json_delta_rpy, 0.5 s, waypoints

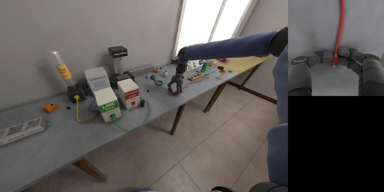R 825 -337 3, -5 11 -99, -90 -44 0, 12, tips 0 -19 159, 15 15 159, -15 16 160. Base. Head -5 40. Camera 141 -13 567, 76 -6 -65, -8 -100 0

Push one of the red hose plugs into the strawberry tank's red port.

{"arm": {"position": {"x": 0.3, "y": 0.1, "z": -1.6}, "rotation": {"roll": -0.3, "pitch": 0.4, "yaw": -0.1}, "grip": 0.00, "thumb": {"thumb_x": 0.0, "thumb_y": 16.3, "thumb_z": -9.0}, "index": {"index_x": 0.0, "index_y": -10.1, "index_z": -4.9}, "middle": {"middle_x": 0.0, "middle_y": -14.0, "middle_z": -7.2}}, "base": {"forward": 0.1, "left": -0.4, "turn_left": 0.0}}
